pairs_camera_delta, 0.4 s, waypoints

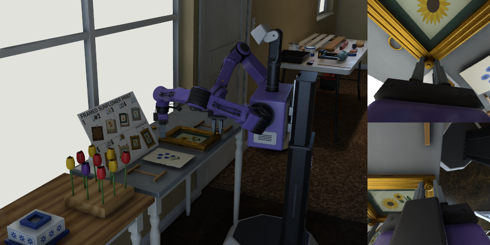R 176 43 2367, 0 94 34, 95 10 -29, 24. L -108 60 2322, -1 94 33, 14 33 -93, 24. Base. Camera 881, 0 -94 -34

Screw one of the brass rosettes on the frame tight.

R: position x=+0 y=+2 z=+1 rotation rx=-0.1 ry=+14.8 rz=+5.2 grip=+10 | L: position x=+1 y=+0 z=+0 rotation rx=-0.1 ry=+14.6 rz=+5.0 grip=+15 | base forward=+0 left=+0 turn_left=+0.0
